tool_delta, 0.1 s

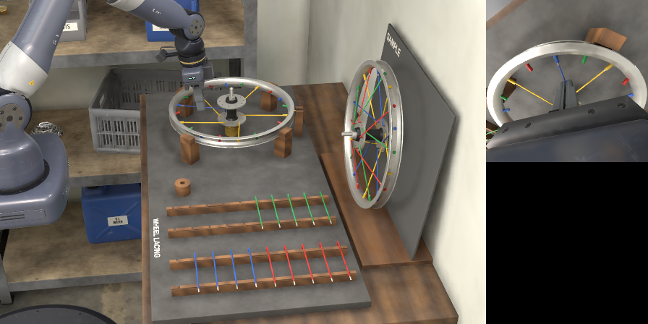R -111 944 1663, 13 99 -1, 4 1 100, 1. Base. Camera 1036, 0 56 83, 100 0 0

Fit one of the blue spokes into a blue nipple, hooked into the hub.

R502500501500500500499 B500500500
